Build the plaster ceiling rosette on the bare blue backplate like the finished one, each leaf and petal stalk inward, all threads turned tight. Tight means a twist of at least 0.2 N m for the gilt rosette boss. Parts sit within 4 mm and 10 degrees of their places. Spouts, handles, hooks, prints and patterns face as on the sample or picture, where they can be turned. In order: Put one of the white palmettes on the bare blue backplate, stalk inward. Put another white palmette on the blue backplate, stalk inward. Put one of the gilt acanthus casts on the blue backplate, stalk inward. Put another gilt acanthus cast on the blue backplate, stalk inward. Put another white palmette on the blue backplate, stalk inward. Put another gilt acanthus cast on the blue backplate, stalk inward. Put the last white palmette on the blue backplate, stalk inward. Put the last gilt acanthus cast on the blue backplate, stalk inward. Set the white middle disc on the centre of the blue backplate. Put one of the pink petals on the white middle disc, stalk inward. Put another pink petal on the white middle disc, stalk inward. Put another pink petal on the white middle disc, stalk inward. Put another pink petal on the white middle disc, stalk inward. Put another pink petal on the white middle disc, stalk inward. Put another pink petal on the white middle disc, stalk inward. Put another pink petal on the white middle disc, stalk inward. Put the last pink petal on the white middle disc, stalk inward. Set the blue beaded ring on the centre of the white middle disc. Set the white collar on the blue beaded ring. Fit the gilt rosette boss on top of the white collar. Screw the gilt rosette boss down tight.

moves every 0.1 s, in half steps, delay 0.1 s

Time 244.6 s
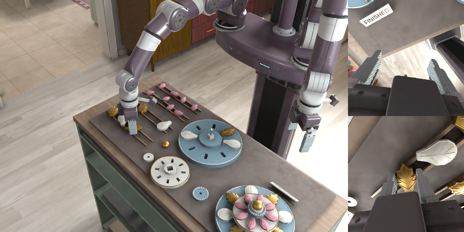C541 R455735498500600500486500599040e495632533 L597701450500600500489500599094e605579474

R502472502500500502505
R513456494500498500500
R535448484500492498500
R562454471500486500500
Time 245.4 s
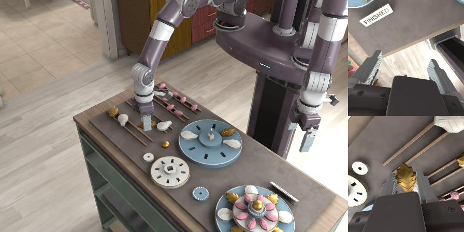C541 R472723490499600500474500597040e505617528 L597701450500600500489500599094e605579474

R601496452500482498500
R601496452500482500500
R601498452500482500500
R592502456498484498500
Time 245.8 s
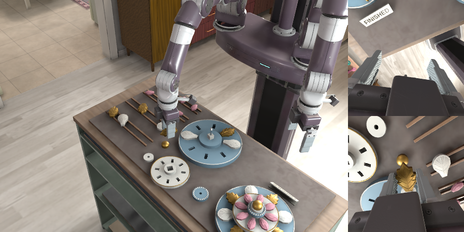C541 R493722479499600500462499592040e518614520 L597701450500600500489500599094e605579474

R580506462498486498500
R560510473498488500500
R537512485500492500500
R520512493
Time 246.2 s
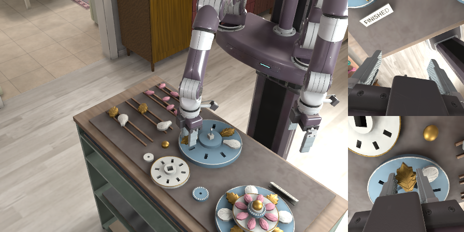C541 R510724470499600500452500588040e528616515 L597701450500600500489500599094e605579474

hold
hold
hold
hold
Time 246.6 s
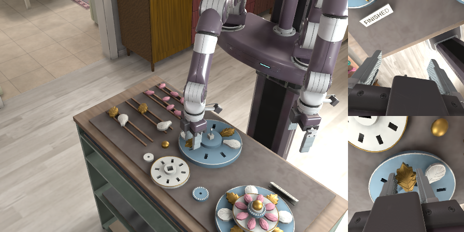C541 R513725469500600500451499587040e529617514 L597701450500600500489500599094e605579474

hold
hold
R499498504
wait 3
R497508504
R495518505498498500500
R497520506
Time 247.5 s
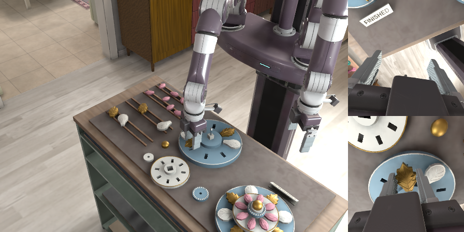C541 R513726469500600501451499587040e529618514 L597701450500600500489500599094e605579474

R499516504
R500514502
R502512502
R502514502500500500500
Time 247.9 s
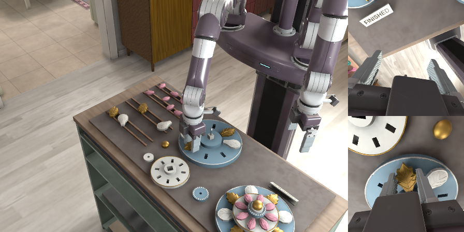C541 R512730470500600500450500587040e528621513 L597701450500600500489500599094e605579474

R500516502
R499512504
hold
hold
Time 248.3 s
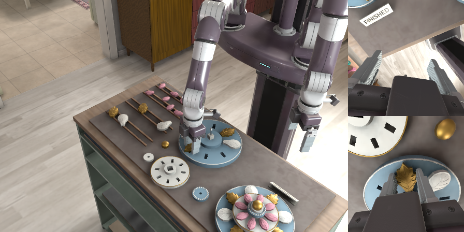C541 R512732469500600500450500587040e528623513 L597701450500600500489500599094e605579474

R499512504
R499514504
hold
hold
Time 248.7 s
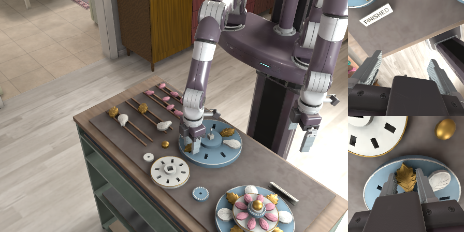C541 R512732469500600500450500587040e528623513 L597701450500600500489500599094e605579474

R499506504
R499498504
hold
hold
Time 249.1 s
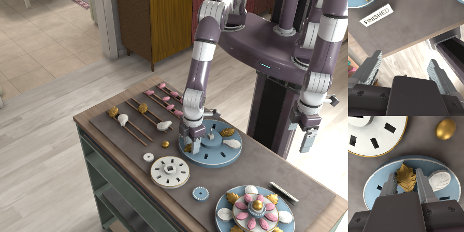C541 R512732469500600500450500587040e528623513 L597701450500600500489500599094e605579474

hold
hold
R499500504
R499502504
hold
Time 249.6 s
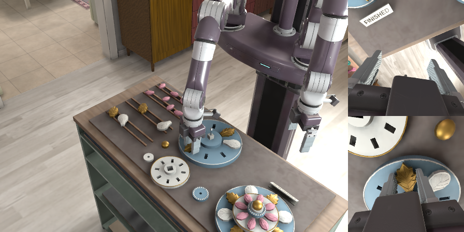C541 R512732469500600500450500587040e528623513 L597701450500600500489500599094e605579474

R499500504500500500510
R499500504500500500509
hold
hold
hold
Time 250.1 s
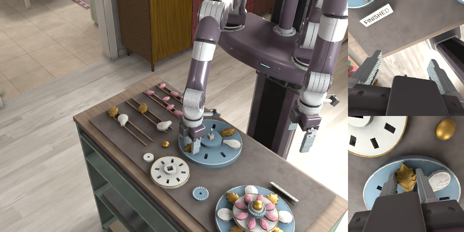C541 R512732469500600500450500587040e528623513 L597701450500600500489500599094e605579474

hold
R500494502
R502480502
R499464506
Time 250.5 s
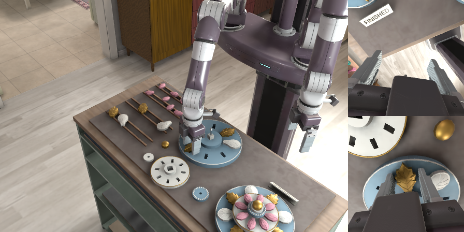C541 R512732470500600500450500587049e528623513 L597701450500600500489500599094e605579474

R481456525500498500500
R461460548500496500508
R444470569500494500500
R434482583500492500500
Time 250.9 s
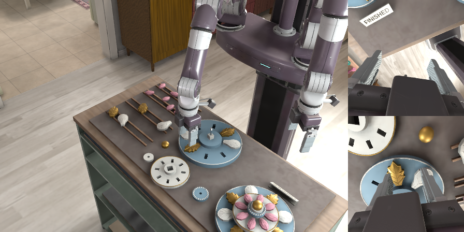C541 R507724476500600500448500586057e526615517 L597701450500600500489500599094e605579474

R429492588500492500500
R429498586502494498500
R437504578502494500500
R447510567502494500500
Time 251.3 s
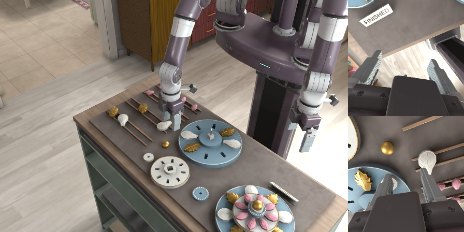C541 R492723494500600500444501583057e516608526 L597701450500600500488500599094e605579474

R465512546
R481514527500498500500
R492510511
hold
